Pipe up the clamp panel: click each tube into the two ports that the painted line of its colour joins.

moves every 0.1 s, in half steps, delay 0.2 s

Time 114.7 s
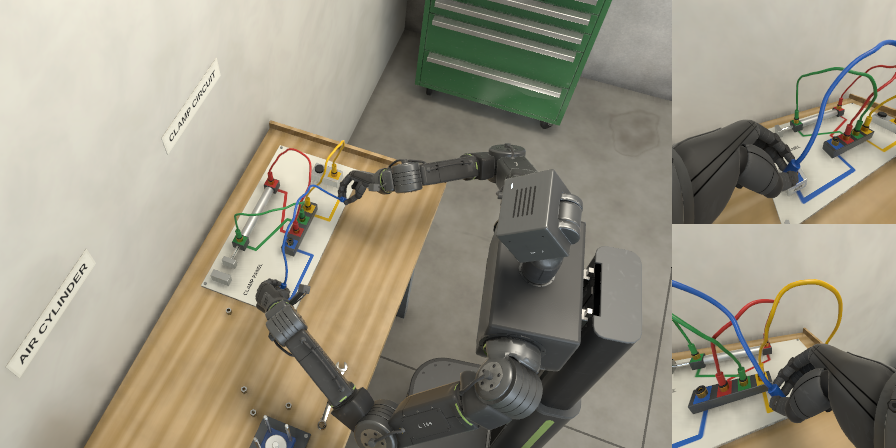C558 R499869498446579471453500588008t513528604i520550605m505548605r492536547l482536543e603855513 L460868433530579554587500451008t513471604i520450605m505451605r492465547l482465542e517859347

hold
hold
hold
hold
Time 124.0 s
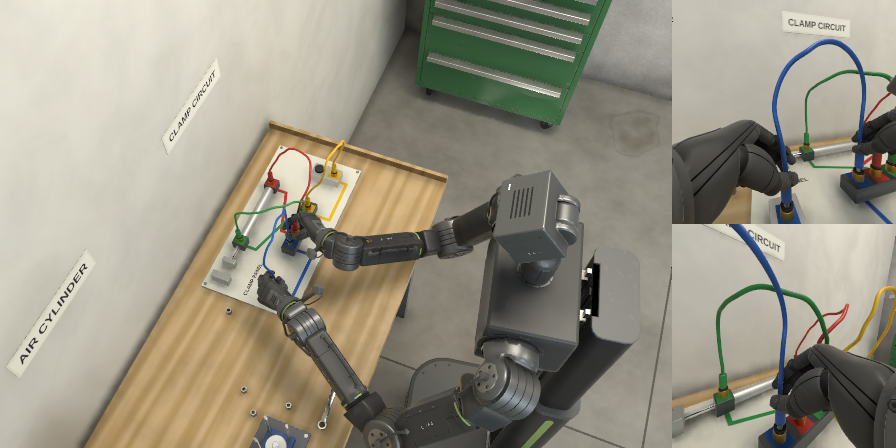C558 R463875478427567514485465593004t512530605i520547605m505546605r492534555l482533550e568876471 L455875444497567574590534473005t512471605i520453606m506454606r491466555l482467550e523865346

R503504501i499492498m500494499 L502502499
R503508501t501514496i498492498m499494497 L500506500t500497499i500505499m499502499
R500512500t503526490i496488495m498489493r500500498l501500498 L501512502t500495499i499503500m499503499
R500514500t504536483i494484493m498485490 L501514502t501484495i498503499m498508496r500500499
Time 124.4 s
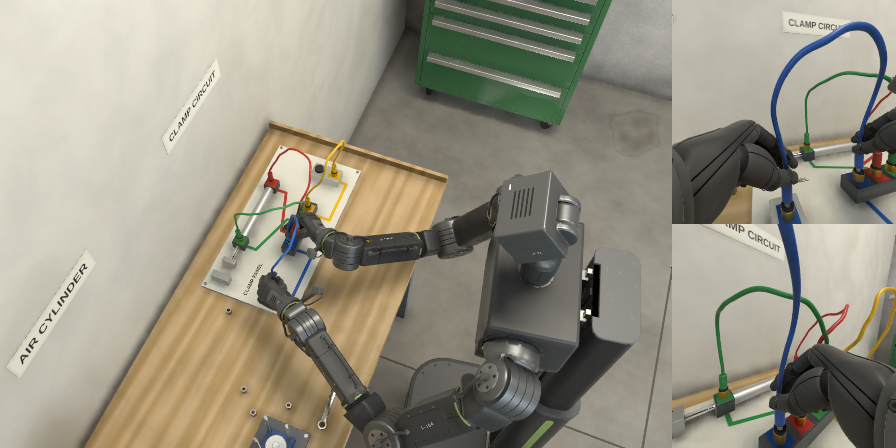C558 R463875478427567514485465593002t512528606i521544606m506543606r492534555l482533550e568876471 L455875444497567574590534473000t512470606i521458605m506457607r491466555l482467550e523865346

R498516501r500500497 L501514502t503473489i496508496m498513493r500500498l501500498
R499514503l501500498 Lt505465482i496512493m498518489r500500497
Rt504534483m497482490r500500498
Rr500500498l500500498 Lt505467483m497517490r500500498l501500498
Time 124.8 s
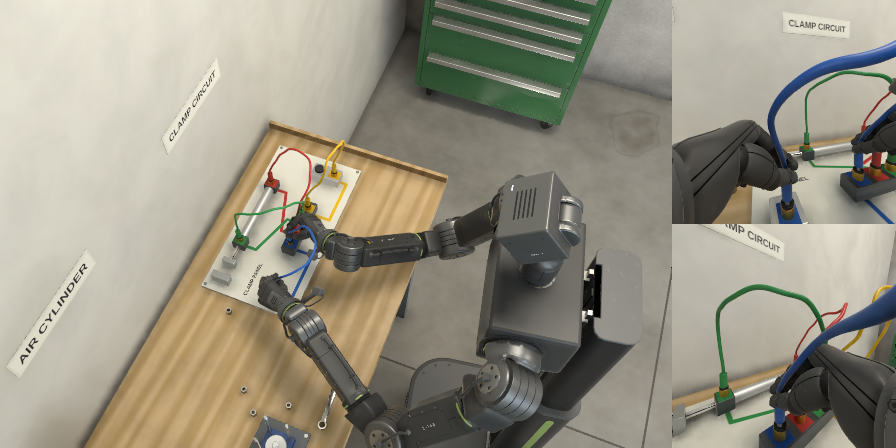C558 R463876477426566514485465592000t512530606i520539605m506544606r492534553l482533548e568876471 L455876443497566575590535473000t512469605i519461605m505457606r491466555l482467549e523865346

Rr500500498l500500498 Li498510495r500500498
Rr500500498 L499510503r500500498l500500498
Rr500500498l500501498 Lr500500498l500500498
Rr500500498 Li497509495r500500498
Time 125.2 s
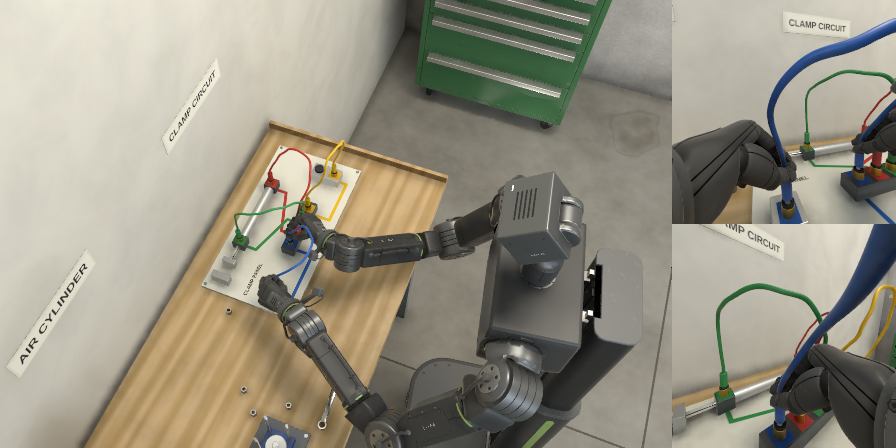C558 R463876477426566514485465592000t512531605i520539605m506544606r492534551l482533545e569876471 L455876443497566575590535473000t512467605i518462603m506457606r492467552l483467547e523865346

Rr500501498 Lr500500498l500499498
Rl500501499 Lr500499498
Rt505536481i495486493m497481489 Lt505466481i497509495m497519489
R499514506t505538479i495485492m497480488r499501499 L499512506t506464479i496510494r500499499l500499499
R498516508 L497516509i496511494m497520488r500499499
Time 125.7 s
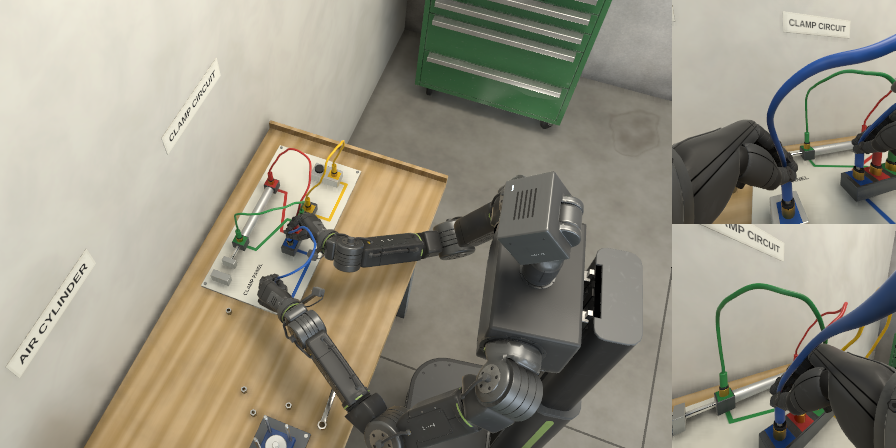C558 R463876477426566514485465592000t512531605i520539605m506544606r492534548l482535543e569876471 L455876443497566575590535473000t512467605i519463603m506457606r492466549l482466544e523865346

R497522509t505538478 L496522512l500499499
R494528509r500501499 L495528511t506464479r500499499
R494530506 L497530507i496510494r500499499
R493524504 L497530502t505466482i497509495m497519490
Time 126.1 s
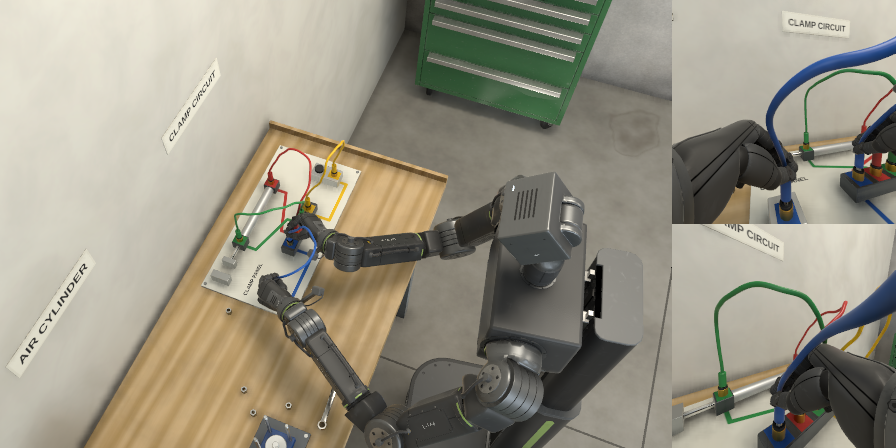C558 R463877478426566514486465592000t512531605i519539605m506544606r491535547l482535543e569876471 L455876444497566575590535473000t512466605i519463603m506457606r492465548l482465543e523865347

R495524503i495485492 L496530501t504471486i497507497m498516492
R494524502 L496524501t503477490i498505498m498514494r500500501l500500501
Rt505536479 Lt502482493i499503499m498511495r500500502l501501502
R495524503 L498524501t501489496i499500500m499509497r500500503
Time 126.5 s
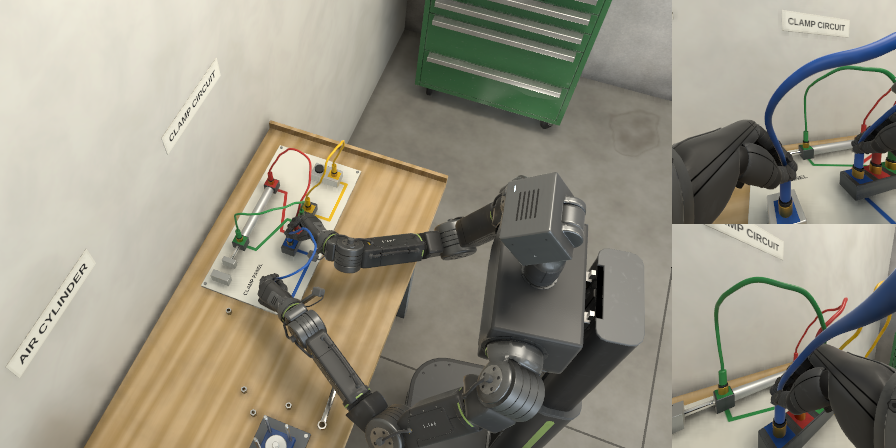C558 R463878478426566514486465592000t513533605i519538604m506544606r491536547l482535543e569876471 L455878444497566575590535473000t513466605i520462604m506456606r492464547l482465543e523865347

Lt501490497m500508497r500501503l501501502
Ll500501502
Li499502499r500501502
Ll500500502
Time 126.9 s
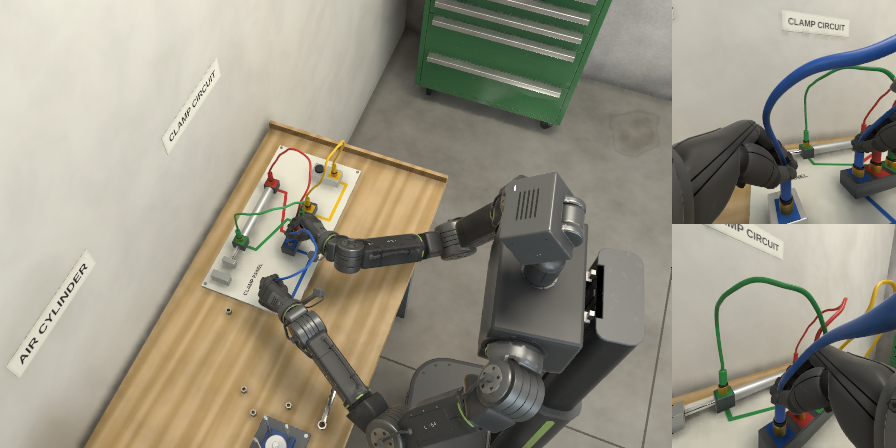C558 R463878478426566514486464592000t513533605i519538604m506545606r491536547l482535543e569876470 L455878444496566575590536473000t514465605i520460605m506456607r492465550l482466545e523865347

hold
Lr500500501
hold
Ri495486492
R495520503t504529484i496490495m498484491r500500501l500500501 L496518505t499495498i500501500m499506497
R497516502t501512494i500503499m499497496r500499503 L498514504t499503499i501493500m499498498r500500502l500500501
R499508503t500493499i501515501m500509499r500498507l500499504 L499508503t498511500i500487501m500490499l500501502
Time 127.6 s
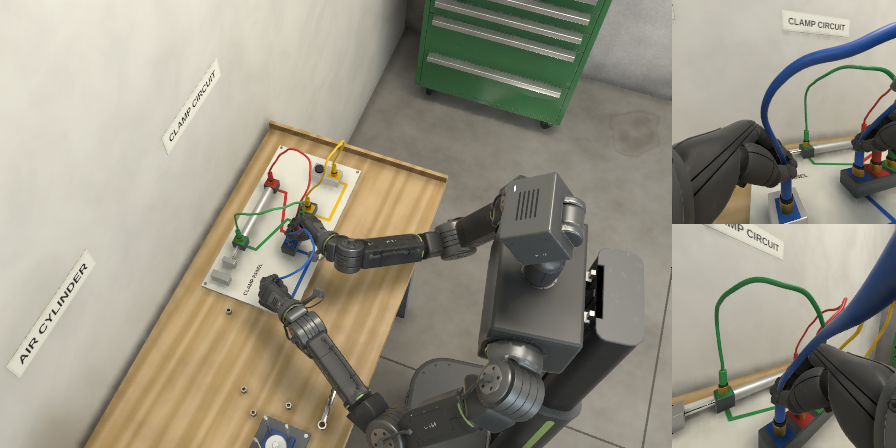C558 R463878478426566514486464592000t513533605i519538604m506545606r491536547l482535543e569876470 L455878444496566575590536473000t514465605i519458605m506455607r492466552l482466547e523865347

R501500502t500488500i500518501m500511499r500499505l501498506 L501498502t498514500i501486500m499489499l500501502
R502492503t498484501i500517500m500511500 L503490501t496515501i500491500m500489500r500500502
R506486501t497487501i499509500r500500502 L505486497t497511500m499495500
R512486499t499496501i500502501m500503501 L507488493t499504500m499499500
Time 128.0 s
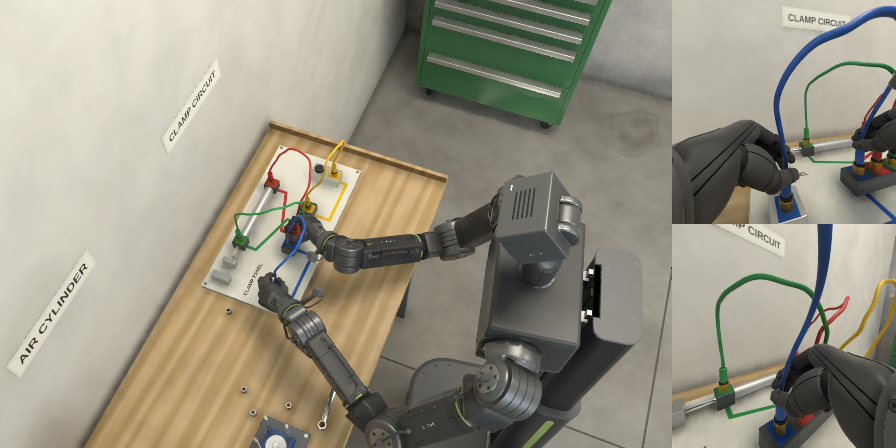C558 R463878478427567514485465593007t515531603i520550605m506552605r492534552l482534547e569877470 L455879444497567575590534473011t515472604i520447606m506447605r492466554l482467549e523866347

R516492499i500499501r500500502l500500501 L504490488t500499500
R523492499t500502500 L503492479m500501500
R534488497m499500500r500500501 L500488468
R545482492497498499500e529506512 L505484453
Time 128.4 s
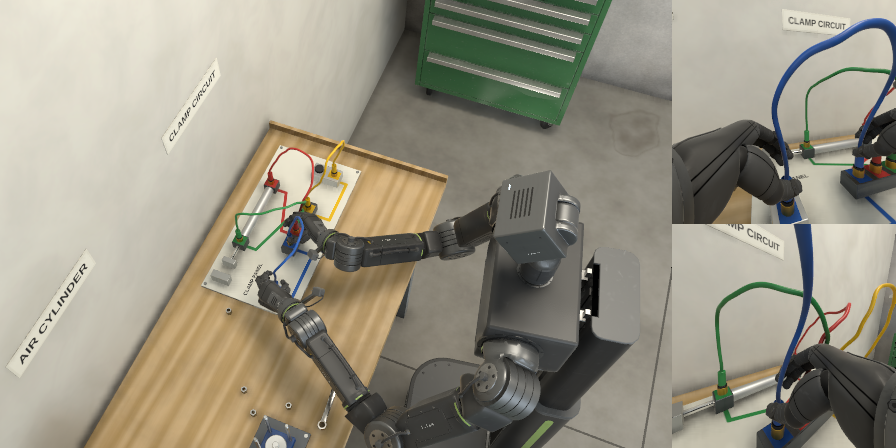C558 R464876478427567514485465593025t512520605i520558606m506558605r492534554l482533550e570877470 L455877443497567574590534473024t512481605i520444605m505443605r492466556l482467550e524866345

R552480487494494499500m499500500e537510504 L511480442499498496500t500499500
R550484481491488497500m500499500e541514489 L521482431498494489500
R545490477484482494500e540514488 L529488425495488482500
R537496473478476493500 L537496419494486477500
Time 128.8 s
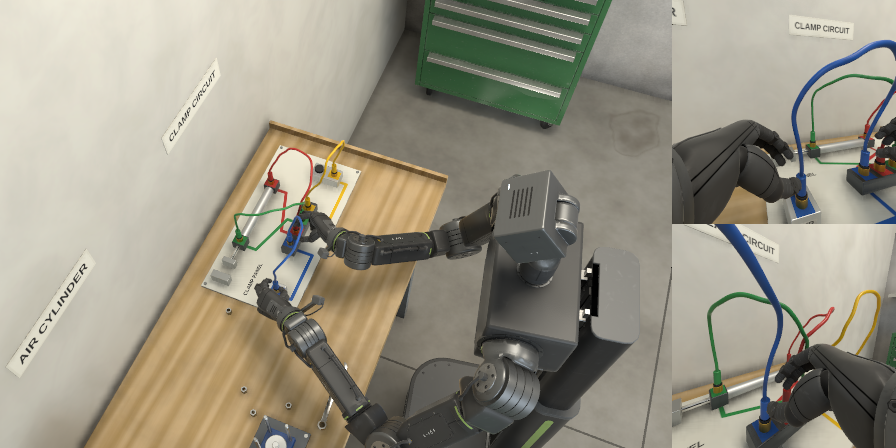C558 R471874477427567511484467593023t513522604i520557606m505558605r492534555l482533550e575878472 L456874436497567574590534473022t513479605i520444605m505443605r492466556l482467550e524865338

R530500470473472492500 L544500418494482473500e533500437
R528502469471470493500e526496531 L546502418494482470500e534496436
R528504469470470491500e522492540 L548502417493482468500
R534504479476470490500 L547504413491482472500
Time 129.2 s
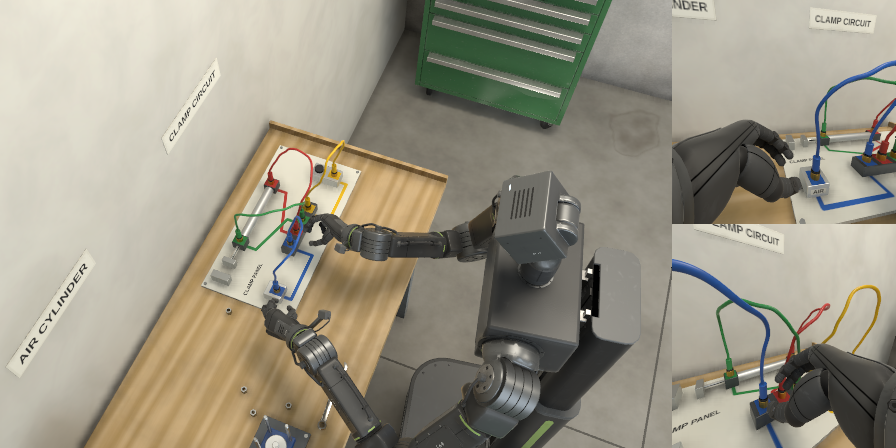C558 R478873471430571493470479593023t513522604i520557606m505557605r492534555l482533550e582880471 L462873421500569572596521480022t513478605i520444605m505443605r492466556l482467550e530866327

R543502493482468488500 L546502407490480478500
R557500513491468487500 L543502396487478485500
R567498532500468486500 L543500389484476491500
R576498545508468483500 L542498383483476497500
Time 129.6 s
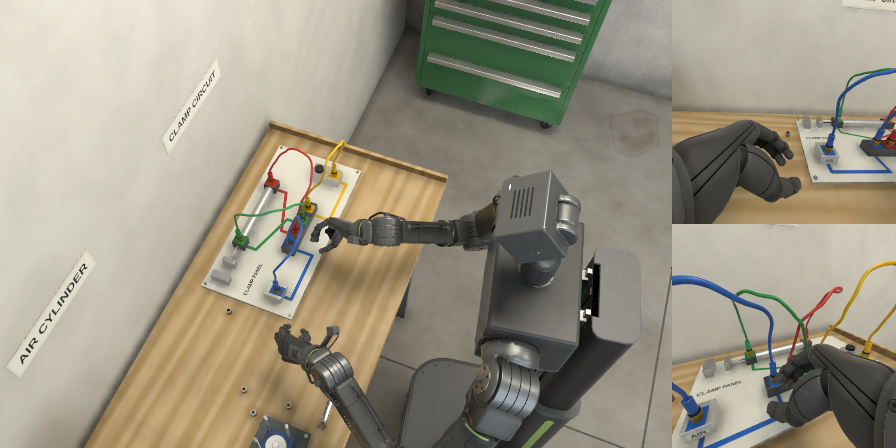C558 R484874466438572469452496587023t512522604i520557606m505557605r492534555l482533550e588879479 L470873405503572569600503492022t513478605i520444605m505443605r492466556l482467550e537864315

R581498549510466483500 L541498381482476498500
R581498549513466484500 L539500382482478498500
R577498547513468487500 L537500386482478498500
R562498538511474488500 L530500405484482498500
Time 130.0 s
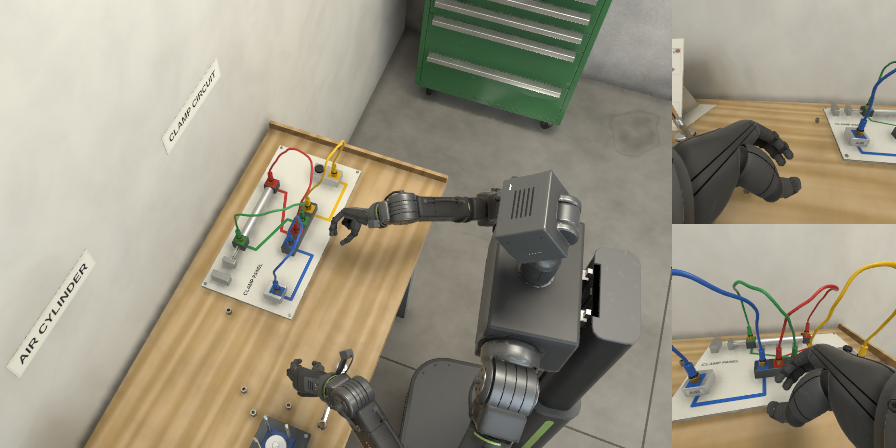C558 R497874473452578460435499576023t512522604i520557606m505557605r492534555l482533550e599872494 L477873384496578562600500507022t513478605i520444605m505443605r492466556l482467550e547858300

R545498528509482492500e544446548 L521500431489486498500e532448454
R526500517506490494500 L512500461
R513500508 L505500482497496499500
L503500493497498499500
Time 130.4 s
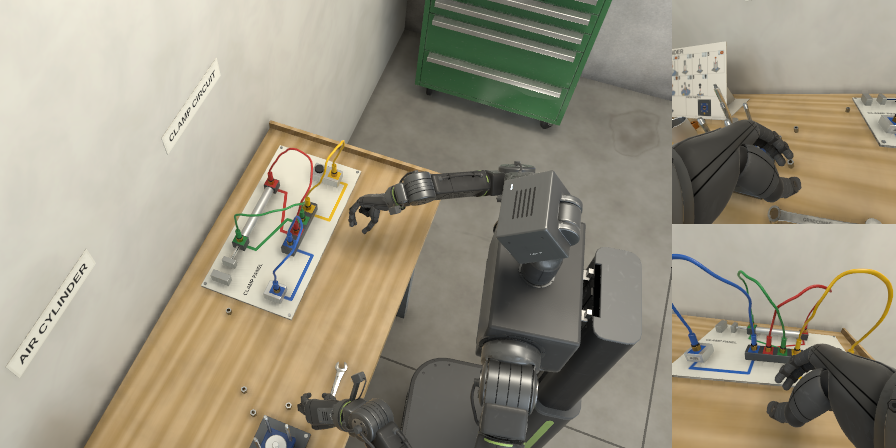C558 R509873480465584458423500564023t512522604i520557606m505557605r492534555l482533550e611861506 L483873366490584554598500519022t513478605i520444605m505443605r492466556l482467550e557847288

hold
hold
hold
hold
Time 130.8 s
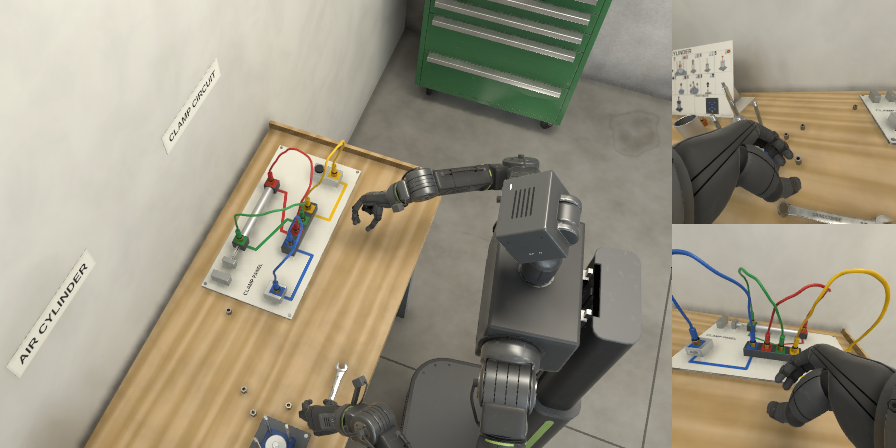C558 R511874481467585459422500562023t512522604i520557606m505557605r492534555l482533550e613859508 L483874364490585552598499520022t513478605i520444605m505443605r492466556l482467550e557845286

hold
hold
hold
hold
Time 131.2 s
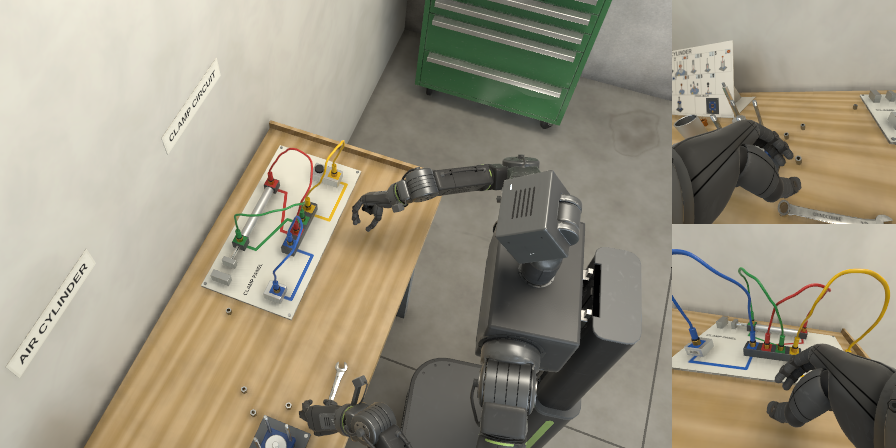C558 R511874481467585459422500562023t512522604i520557606m505557605r492534555l482533550e613859508 L483874364490585552598499520022t513478605i520444605m505443605r492466556l482467550e557845286

hold
hold
hold
hold
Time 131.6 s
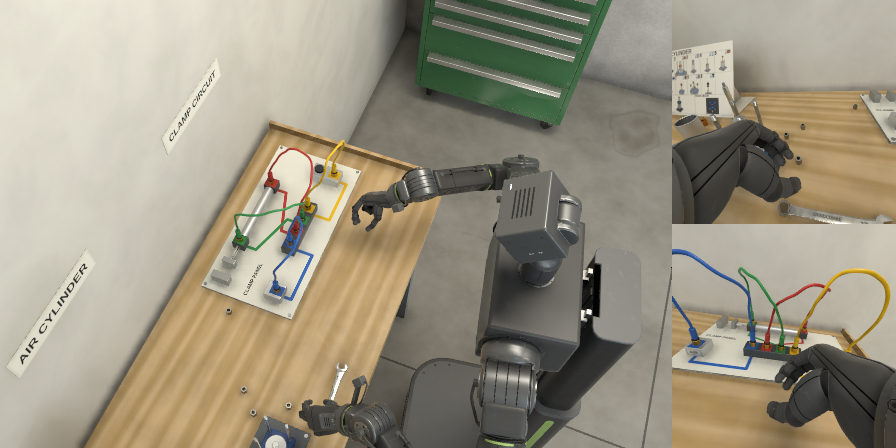C558 R511874481467585459422500562023t512522604i520557606m505557605r492534555l482533550e613859508 L483874364490585552598499520022t513478605i520444605m505443605r492466556l482467550e557845286

done
